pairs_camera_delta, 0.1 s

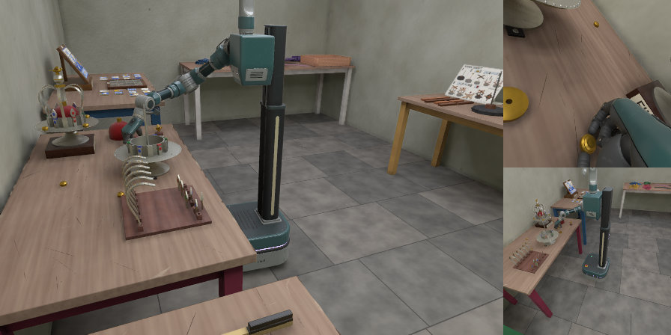R -568 -99 1632, -2 91 42, -54 34 -77, 15, tips 17 26 106, 17 68 107, 6 43 74, -10 40 66, -21 39 59. Base. Camera 1308, 3 -92 -40

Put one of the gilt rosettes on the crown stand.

position x=+0 y=+3 z=+2 grip=+1 thumb thumb_x=+0 thumb_y=-1 thumb_z=+0 index index_x=+0 index_y=+1 index_z=+0 middle middle_x=+0 middle_y=+0 middle_z=-1 ring ring_x=+0 ring_y=+0 ring_z=+0 little little_x=+0 little_y=+0 little_z=+0
